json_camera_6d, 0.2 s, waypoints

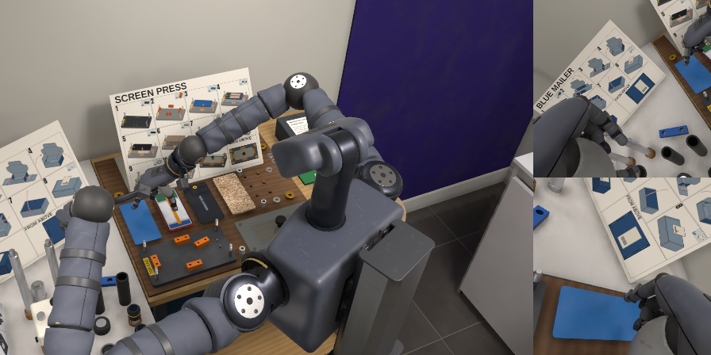R -304 78 1683, -8 73 68, -100 -4 -7, 65, tips 15 -8 124, 16 101 125, 6 44 75, -10 40 66, -22 39 59. L -359 124 1278, -7 73 68, 54 60 -59, 14, tips 15 -27 124, 15 -67 125, 6 -43 74, -10 -40 66, -21 -39 60. Base. Camera 1311, 7 -73 -68
{"right": {"position": [-0.304, 0.078, 1.683], "rotation": [0.021, 0.680, -0.733, -0.997, -0.044, -0.069], "gripper": 0.065, "thumb": [0.015, -0.008, 0.124], "index": [0.016, 0.101, 0.125], "middle": [0.006, 0.044, 0.075], "ring": [-0.010, 0.040, 0.066], "little": [-0.022, 0.039, 0.059]}, "left": {"position": [-0.359, 0.124, 1.278], "rotation": [0.839, -0.327, 0.434, 0.540, 0.602, -0.588], "gripper": 0.014, "thumb": [0.015, -0.027, 0.124], "index": [0.015, -0.067, 0.125], "middle": [0.006, -0.043, 0.074], "ring": [-0.010, -0.040, 0.066], "little": [-0.021, -0.039, 0.060]}, "base": [0.000, 0.000, 0.000]}

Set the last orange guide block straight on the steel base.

{"right": {"position": [-0.293, 0.083, 1.679], "rotation": [-0.061, 0.677, -0.734, -0.995, -0.096, -0.006], "gripper": 0.049, "thumb": [0.015, 0.006, 0.124], "index": [0.016, 0.092, 0.125], "middle": [0.006, 0.043, 0.075], "ring": [-0.010, 0.040, 0.066], "little": [-0.022, 0.039, 0.059]}, "left": {"position": [-0.358, 0.124, 1.278], "rotation": [0.839, -0.327, 0.435, 0.540, 0.602, -0.588], "gripper": 0.014, "thumb": [0.015, -0.026, 0.124], "index": [0.015, -0.067, 0.125], "middle": [0.006, -0.043, 0.073], "ring": [-0.010, -0.040, 0.066], "little": [-0.021, -0.039, 0.059]}, "base": [0.000, 0.000, 0.000]}
